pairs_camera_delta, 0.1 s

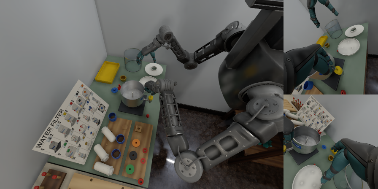R 36 -225 891, -3 57 82, -99 12 -12, 96, tips 15 -12 123, 21 106 124, 4 106 125, -13 107 122. L 64 -11 849, -2 57 82, 55 69 -46, 0, tips 15 -38 123, 16 -59 124, 6 -44 73, -10 -40 65. Base. Camera 1638, 3 -57 -82

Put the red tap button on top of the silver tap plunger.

R: position x=+0 y=+0 z=+0 thumb thumb_x=+0 thumb_y=+0 thumb_z=+0 ring ring_x=+0 ring_y=+0 ring_z=+0 | L: position x=-1 y=+1 z=-10 rotation rx=+1.8 ry=-0.9 rz=-5.1 grip=+10 thumb thumb_x=+0 thumb_y=+10 thumb_z=+0 index index_x=+0 index_y=-9 index_z=+1 middle middle_x=+0 middle_y=+0 middle_z=+0 ring ring_x=+0 ring_y=+0 ring_z=+0
